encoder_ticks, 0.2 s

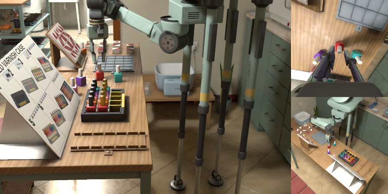R joints 46 107 -66 116 -64 103 -17, 597 110 99, 0 0 -100, -100 -6 0, 27. Torso joints 573. Base. Camera 737 1594 562, -21 -89 -40, -97 23 1
2570,3264,1295,3367,1324,3215,1858,27,573,0,0,2048

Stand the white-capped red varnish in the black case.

2573,3249,1276,3387,1304,3199,1863,27,573,0,0,2048
